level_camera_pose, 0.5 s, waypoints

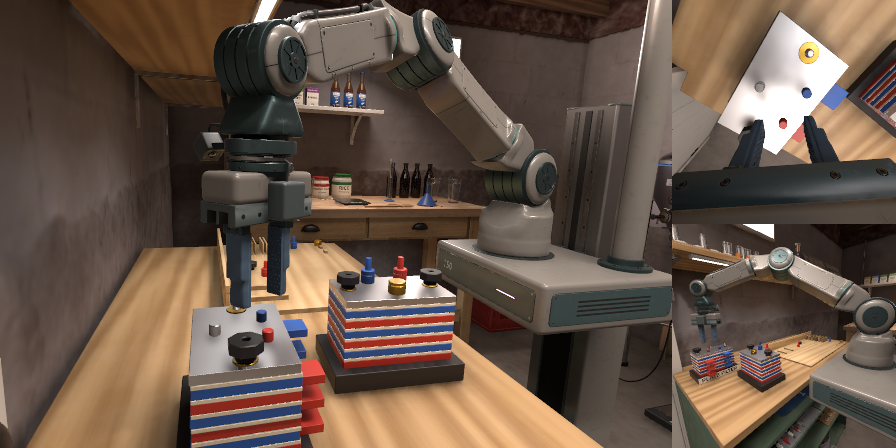R -74 144 425, 0 100 -1, 55 1 83, 42. Base. Camera 1180, 1 17 99, 100 -4 0
R481536356500600499555501583042 B500500500

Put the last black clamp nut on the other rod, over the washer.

R477541406500600499530501595042
